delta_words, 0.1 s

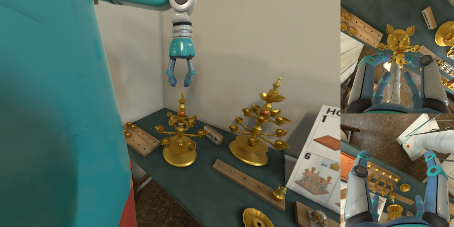R 248 166 -121, 0 100 0, -57 0 82, 126, tips 0 -73 123, 72 0 123, 0 72 123, -72 0 123. L 35 90 403, 0 100 1, 79 -1 61, 43, tips 0 28 123, 28 0 123, 0 -28 123, -28 0 123. Base. Head 60 28. Camera 418, 0 47 88, 100 0 0

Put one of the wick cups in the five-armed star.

R right 0 tipaway 0 L left 16 down 18 away 39 ccw 15 tipleft 1 close 1t500500500i500500500m500501500r500500500 B500500500
